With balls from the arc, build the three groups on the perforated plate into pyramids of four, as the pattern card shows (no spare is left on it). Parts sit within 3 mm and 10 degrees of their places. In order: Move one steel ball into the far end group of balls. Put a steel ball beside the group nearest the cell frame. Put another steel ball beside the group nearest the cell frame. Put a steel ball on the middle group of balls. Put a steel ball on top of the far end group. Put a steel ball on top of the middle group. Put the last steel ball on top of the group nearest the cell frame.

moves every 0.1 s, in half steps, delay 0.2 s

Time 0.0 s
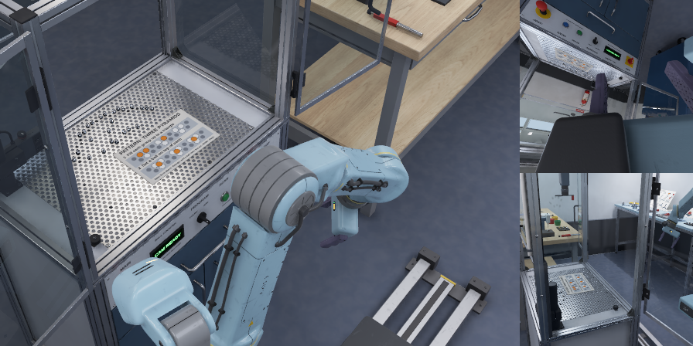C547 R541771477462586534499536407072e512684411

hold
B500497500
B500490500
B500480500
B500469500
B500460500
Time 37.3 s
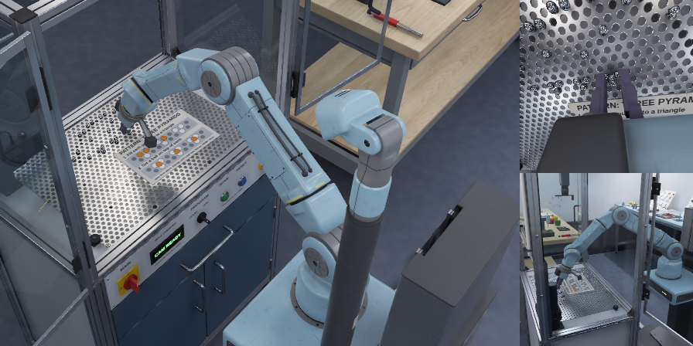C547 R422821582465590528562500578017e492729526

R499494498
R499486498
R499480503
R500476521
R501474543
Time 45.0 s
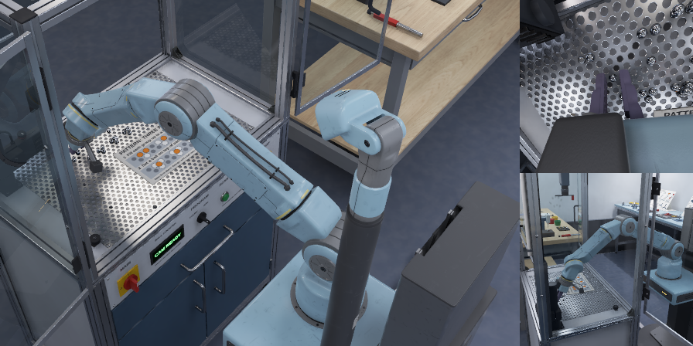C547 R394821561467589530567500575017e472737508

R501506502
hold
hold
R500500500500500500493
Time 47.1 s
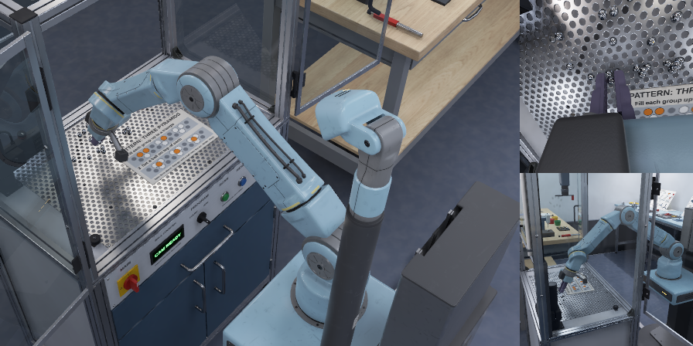C547 R408816564466590528562500578011e483726513

hold
R498512501
R499524503
R501524502
R500514500
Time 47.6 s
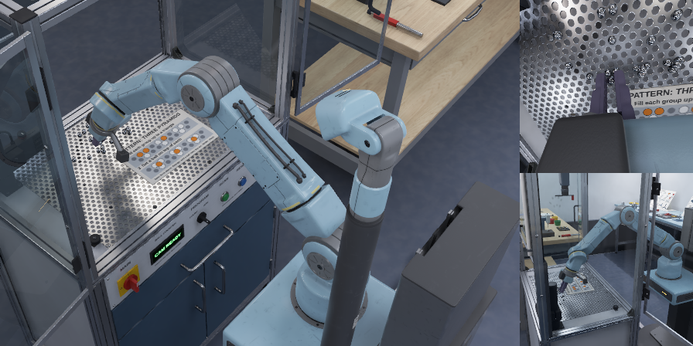C547 R408817564466590528563500578011e483726514

R500506500
R500504500500500500506
hold
hold
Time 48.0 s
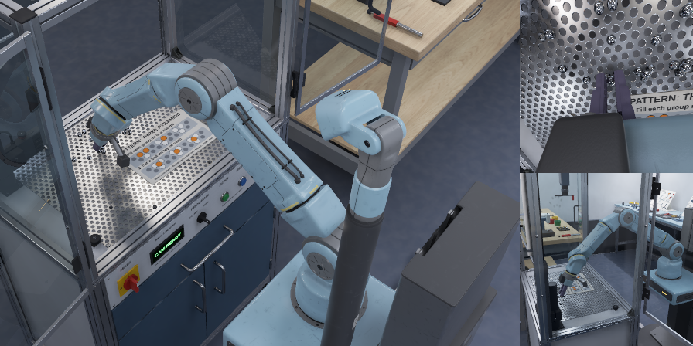C547 R408821564466590528563500578011e482728515

hold
hold
R499498498
R499494498
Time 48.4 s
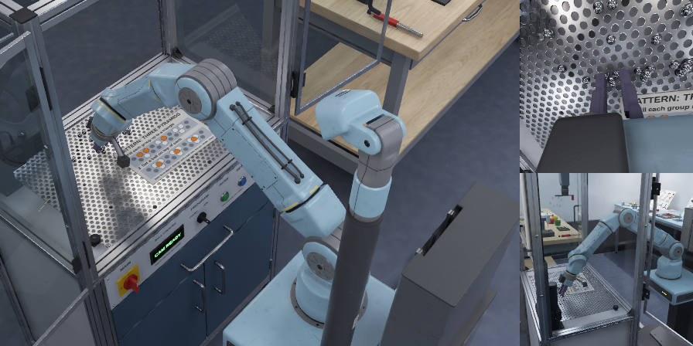C547 R408821564466590528563500578017e482728515

R499486498
R499478498
R506462494
R515448490500500500540
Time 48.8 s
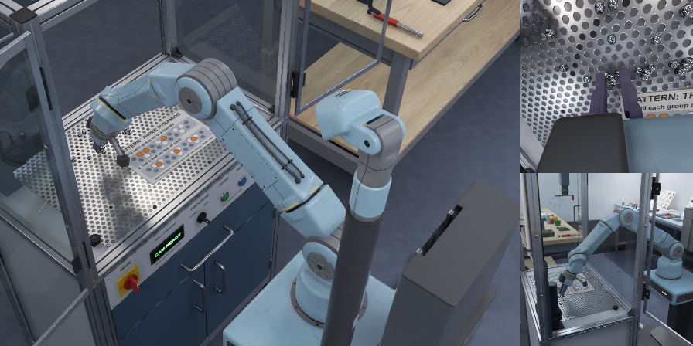C547 R408819564466590528563500578017e482728514

R533436482500500500540
R548434471500500500540
R559438466500500500540
R564446463500500500531
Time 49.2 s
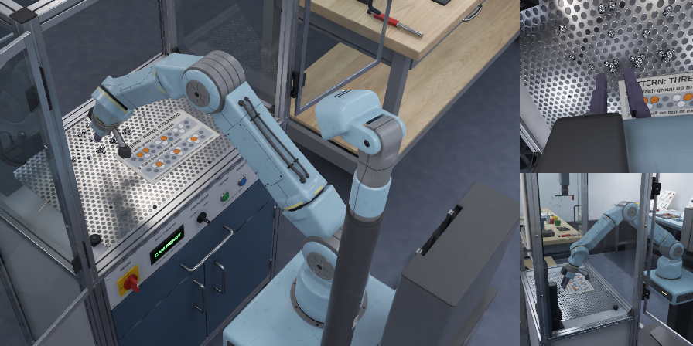C547 R412809562466590528563500578028e487719511

R560456465
R555466468
R541478475
R526486486
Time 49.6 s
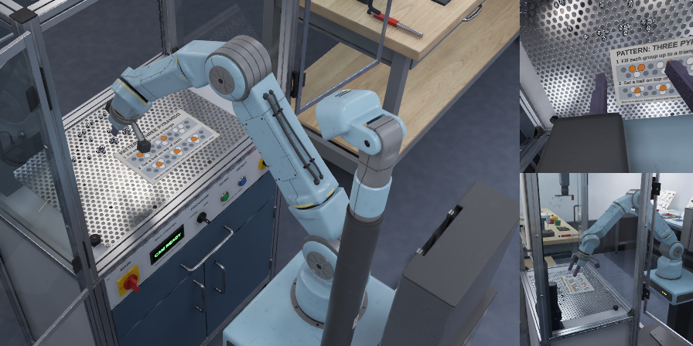C547 R425797554465589528563500578072e499705503

R511496494
hold
R500500500
hold
